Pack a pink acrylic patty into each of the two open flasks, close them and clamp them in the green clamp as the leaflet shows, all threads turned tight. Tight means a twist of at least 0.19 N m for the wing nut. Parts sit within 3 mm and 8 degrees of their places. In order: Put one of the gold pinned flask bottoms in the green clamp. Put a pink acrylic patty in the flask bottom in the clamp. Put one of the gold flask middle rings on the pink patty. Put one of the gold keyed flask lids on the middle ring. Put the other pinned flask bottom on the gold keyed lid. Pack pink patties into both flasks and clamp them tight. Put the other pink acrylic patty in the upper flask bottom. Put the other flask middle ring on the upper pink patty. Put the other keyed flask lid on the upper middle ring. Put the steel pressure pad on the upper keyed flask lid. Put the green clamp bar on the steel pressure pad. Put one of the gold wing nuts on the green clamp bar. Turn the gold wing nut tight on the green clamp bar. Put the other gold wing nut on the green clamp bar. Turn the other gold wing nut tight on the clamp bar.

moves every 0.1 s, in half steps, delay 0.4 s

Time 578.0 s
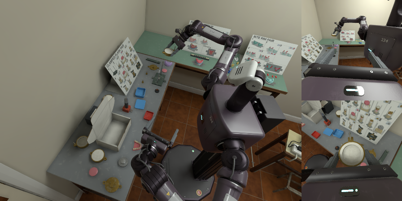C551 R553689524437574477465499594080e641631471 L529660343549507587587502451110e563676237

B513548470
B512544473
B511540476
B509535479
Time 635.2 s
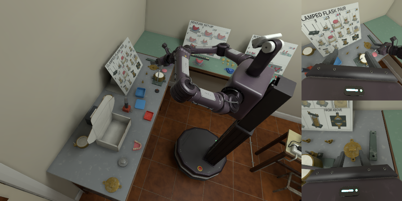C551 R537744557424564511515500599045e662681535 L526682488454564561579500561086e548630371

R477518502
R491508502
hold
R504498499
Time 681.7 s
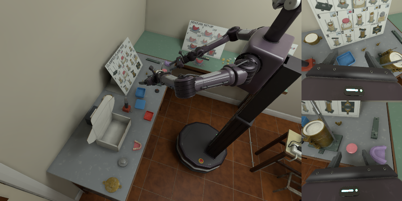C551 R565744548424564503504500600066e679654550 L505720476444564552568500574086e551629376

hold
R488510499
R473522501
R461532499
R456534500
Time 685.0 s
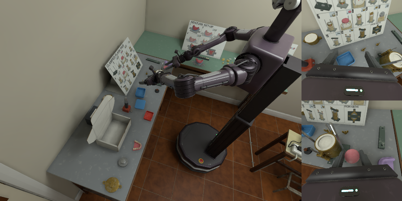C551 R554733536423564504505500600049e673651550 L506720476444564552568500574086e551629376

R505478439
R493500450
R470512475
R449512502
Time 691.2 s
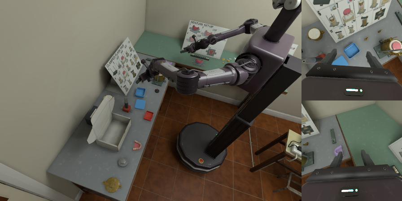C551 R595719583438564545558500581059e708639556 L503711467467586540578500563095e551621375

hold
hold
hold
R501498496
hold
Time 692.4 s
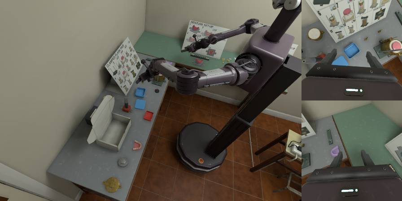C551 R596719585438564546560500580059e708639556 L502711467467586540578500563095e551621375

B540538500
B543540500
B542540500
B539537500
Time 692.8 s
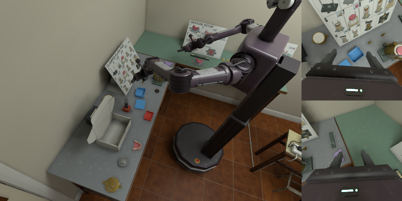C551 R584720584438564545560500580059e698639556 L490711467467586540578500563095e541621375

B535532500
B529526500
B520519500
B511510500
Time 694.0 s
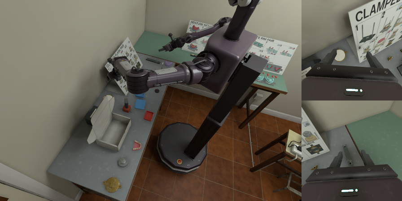C551 R543720581438564546560500580059e654639553 L449711464467585540578500563095e497621372

hold
hold
L497510489495502496500
L490524476490506493500
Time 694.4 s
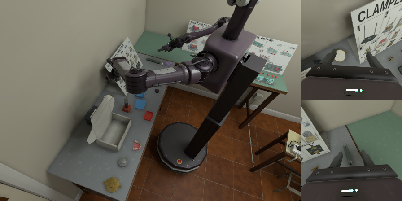C551 R541720581439564546560500580059e654639553 L448712464468586540578500563095e497621372

L484540462484508489500
L481552451480510484500
L479558444476512483500
L478562446476512483500
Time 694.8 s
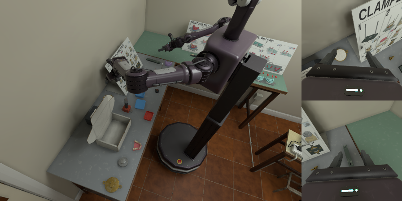C551 R542720581438564546560500580059e654639553 L448713463470587538578500562095e497621372

L482568460481510486500
L488566476488506492500
L493552488493504496500
L499534498
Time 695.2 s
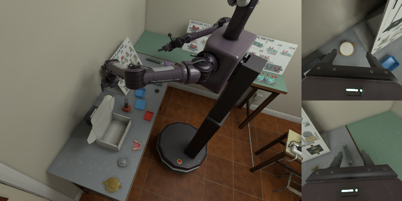C551 R542720581439564546560500580059e654639553 L442727451485596523584500555095e494624383

L502516501
hold
hold
hold
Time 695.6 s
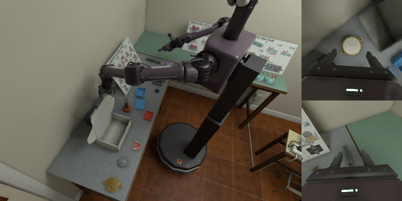C551 R541720581439564546560500580059e654639553 L440739448490598518586500551095e494630391

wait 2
L499514502
L496532505
L495548509
L495554511
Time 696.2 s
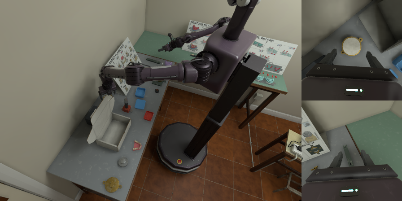C551 R542720581439564546560500580059e654639553 L440740448490598518586500552095e494630392

L498546508
L499532504
L500514500
hold
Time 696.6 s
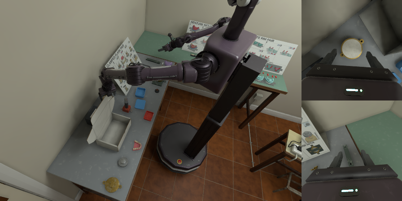C551 R542720581439564546560500580059e654639553 L439747449490598518586500552095e495635397

hold
L502498499499498502460
L502498499499498502460
L502498499500500500460
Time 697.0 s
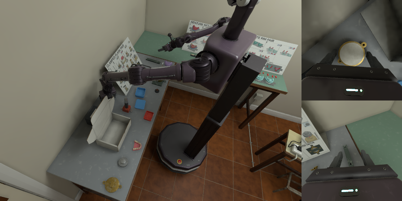C551 R542720581439564546560500580059e654639553 L438755451490598518586500551095e496641403

hold
L503498497500500500460
L503498497500500500490
L503498497500500500490
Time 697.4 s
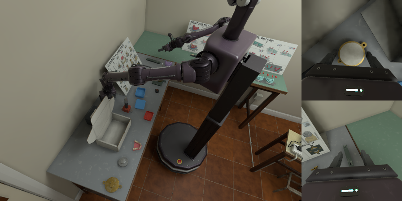C551 R542720581439564546560500580059e654639553 L438755451489598518585500552095e496641403

L503498497500500500490
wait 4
L502480499
L505458497500502500500
L511428497502508501500
L523406494500516500500
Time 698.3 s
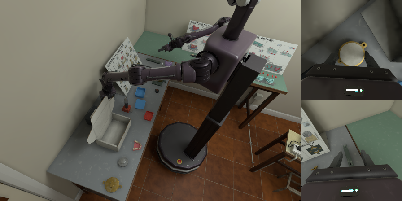C551 R542720581439564546560500580059e654639553 L438755451489598518585500552079e496641403

L529396492500520500500
L535396493500524500500e498430456
L541398495501528498500
L545400503501530498500
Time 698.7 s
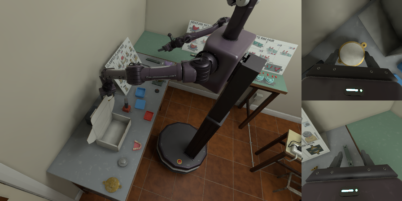C551 R541720581439564546560500580059e654639553 L440741450490598518588500547079e494631394

L558412515500532500500
L573426527500534500500
L584448541500532500500
L589468551501530498500
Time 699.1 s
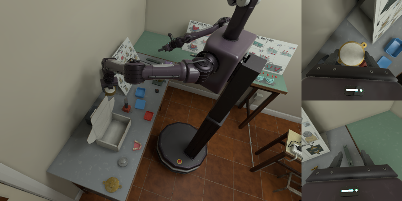C551 R542720581439564546560500580059e654639553 L447722449493598520595500531079e494620385

L592484558501530498500
L589492559500528500500
L589496559500526500500e493492546
L591496560500526500500e493492552
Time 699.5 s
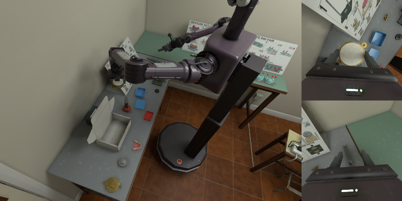C551 R542720581439564546560500580059e654639553 L463709456498598521600501507079e495612378

L589496559500526500500e494496557
L590496557500526500500e497496562
L590496557502526499500e500494565
L588496556501526498500
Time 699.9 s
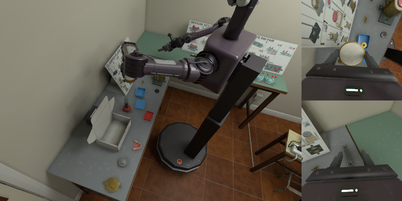C551 R541720582439564546560500580059e654639553 L485708470503598520599500483079e494610388

L588496556500526500500
L588498556500526500500
L590496557502526501500
L588496556502526501500
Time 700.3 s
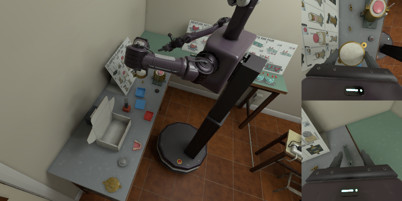C551 R542720582439564546560500580059e654639553 L505708483508598519593500464079e494609401

L588496556500526500500
L586496556500526500500
L584496555501526498500
L581496550501526498500
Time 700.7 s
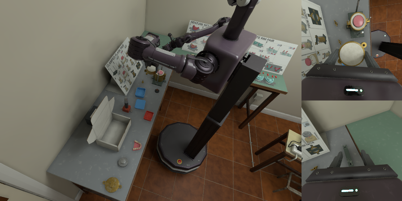C551 R542720582439564546560500580059e654639553 L522708494510598518585500448079e496609414

L566500544502524501500
L541506537502520501500
L506516529502520501500
L475528522500520500500
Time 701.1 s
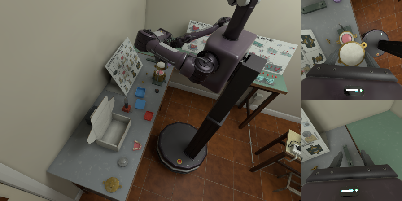C551 R542720582439564546560500580059e654639553 L544708509515598514571499430079e506610435

L460542516500516500500
L460548509502514499500
L474542503
L492528498
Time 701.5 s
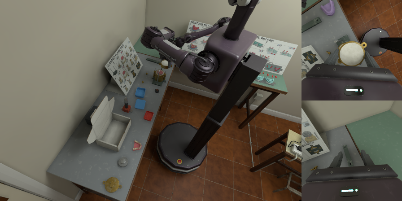C551 R542720582438564546560500580059e654639553 L547712516517598512559500419079e511613443

L501512496499500502500
hold
hold
hold
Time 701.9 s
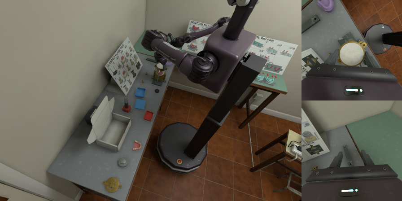C551 R541720582439564546560500580059e654639553 L541722518518598512554500416079e512618445

hold
hold
L499496496
L500496494
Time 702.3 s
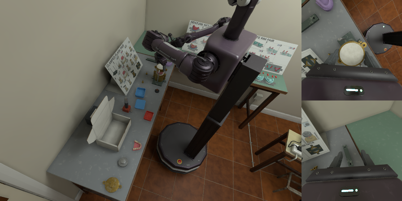C551 R542720582438564546560500580059e654639553 L541723518517598511553500415079e513618446

L500496494
L499496496
hold
hold
L501498496
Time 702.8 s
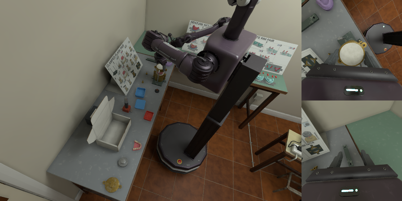C551 R542720582438564546560500580059e654639553 L541723518517598511554500416079e512618445

L501502496
L501506496
L501506496
L501506498
L501506498
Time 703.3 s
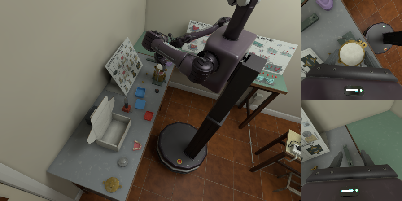C551 R542720582438564546560500580059e654639553 L541723518517598511554500416079e513618445

L499506496
L499506496
L501508496
L501508496
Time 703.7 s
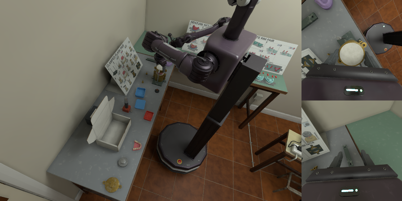C551 R542720582438564546560500580059e654639553 L541725518517598511553500416079e513619446

L501506496
L501506496
L501506496
L499506498
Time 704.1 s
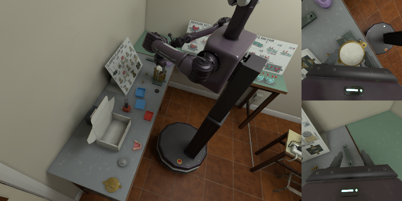C551 R542720582438564546560500580059e654639553 L541728518518598511554500416079e513621446

L499506498
L501508496
L501506496
L501506496
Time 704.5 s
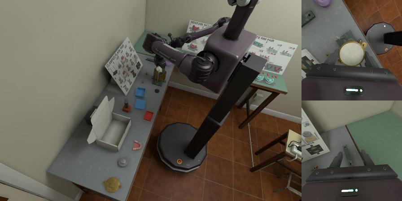C551 R542720582438564546560500580059e654639553 L541730518517598511554500416079e514622447

L499504496
hold
L501496496
hold
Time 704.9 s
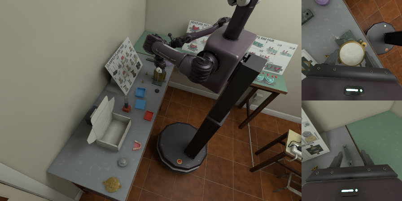C551 R542720582438564546560500580059e654639553 L541732518517598511554500416079e514624447

hold
hold
hold
hold
L499498498500500500510
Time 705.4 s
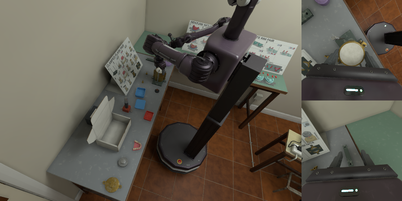C551 R542720582439564546560500580059e654639553 L541733518517598511554500416079e514624447

hold
hold
L501498496
hold
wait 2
